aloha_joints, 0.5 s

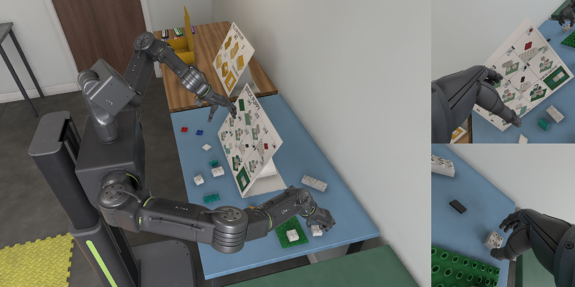R joints 89 30 -112 65 65 -45 61, 692 -215 38, -1 0 -100, 99 -14 0, 45, tips 12 10 104, 20 68 105, 6 68 105, -8 34 56, -18 33 50. L joints 145 57 -126 134 82 -69 75, 435 188 266, 0 0 -100, -100 0 0, 81, tips 13 10 103, 18 -89 104, 3 -90 105, -11 -90 102, -24 -88 86. Torso joints 651. Base. Camera 279 -801 1020, 9 74 -66, 98 -17 -6
[2.526, 0.993, -2.193, 2.337, 1.439, -1.196, 1.316, 1.00, 0.013, 0.010, 0.103, 0.018, -0.089, 0.104, 0.003, -0.090, 0.105, -0.011, -0.090, 0.102, -0.024, -0.088, 0.086, 1.555, 0.526, -1.959, 1.139, 1.132, -0.793, 1.065, 0.56, 0.012, 0.010, 0.104, 0.020, 0.068, 0.105, 0.006, 0.068, 0.105, -0.008, 0.034, 0.056, -0.018, 0.033, 0.050, 0.651, 0.000, 0.000, 0.000]

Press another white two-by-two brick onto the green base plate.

[2.526, 0.994, -2.193, 2.337, 1.439, -1.196, 1.317, 1.00, 0.013, 0.010, 0.103, 0.018, -0.089, 0.104, 0.003, -0.090, 0.105, -0.011, -0.090, 0.102, -0.024, -0.088, 0.086, 1.517, 0.511, -1.960, 1.111, 1.106, -0.768, 1.084, 0.38, 0.013, 0.018, 0.104, 0.020, 0.060, 0.105, 0.006, 0.060, 0.105, -0.008, 0.034, 0.056, -0.018, 0.033, 0.050, 0.651, 0.000, 0.000, 0.000]
